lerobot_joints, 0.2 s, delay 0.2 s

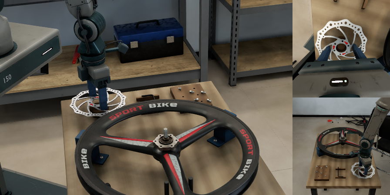R joints 4 34 5 131 -12 15 -41, 432 0 45, 0 -1 -100, 79 -61 1, 72. Torso joints 554. Camera 1099 -1018 745, -39 77 -50, 90 42 -5
{"j1.pos": 4.2, "j2.pos": 34.3, "j3.pos": 4.9, "j4.pos": 130.9, "j5.pos": -12.1, "j6.pos": 14.9, "j7.pos": -40.6, "grip.pos": 66, "t1.pos": 554.4}

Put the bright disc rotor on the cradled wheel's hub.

{"j1.pos": 10.7, "j2.pos": 26.0, "j3.pos": 10.3, "j4.pos": 126.0, "j5.pos": -9.9, "j6.pos": 29.0, "j7.pos": -47.0, "grip.pos": 57, "t1.pos": 554.4}
